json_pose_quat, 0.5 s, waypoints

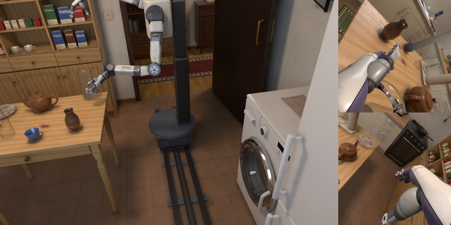R 592 24 1298, 0 0 -100, 100 0 0, 96, tips 15 -12 123, 21 106 124, 4 106 125, -13 107 122, -28 104 102. L 615 340 911, 100 4 -9, 8 -91 40, 0, tips 64 -96 79, 23 -80 105, 5 -84 111, -13 -78 105, -31 -68 91. Base. Camera 177 1936 1678, -7 -83 -56, -99 13 -7
{"right": {"position": [0.592, 0.024, 1.298], "rotation": [0.001, -0.707, -0.707, 0.000], "gripper": 0.096, "thumb": [0.015, -0.012, 0.123], "index": [0.021, 0.106, 0.124], "middle": [0.004, 0.106, 0.125], "ring": [-0.013, 0.107, 0.122], "little": [-0.028, 0.104, 0.102]}, "left": {"position": [0.615, 0.340, 0.911], "rotation": [0.124, 0.718, 0.168, 0.664], "gripper": 0.000, "thumb": [0.064, -0.096, 0.079], "index": [0.023, -0.080, 0.105], "middle": [0.005, -0.084, 0.111], "ring": [-0.013, -0.078, 0.105], "little": [-0.031, -0.068, 0.091]}, "base": [0.000, 0.000, 0.000]}

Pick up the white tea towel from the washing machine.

{"right": {"position": [0.591, 0.025, 1.299], "rotation": [0.000, -0.707, -0.707, 0.000]}, "left": {"position": [0.555, 0.369, 0.917], "rotation": [0.138, 0.739, 0.099, 0.652], "thumb": [0.064, -0.096, 0.080]}}
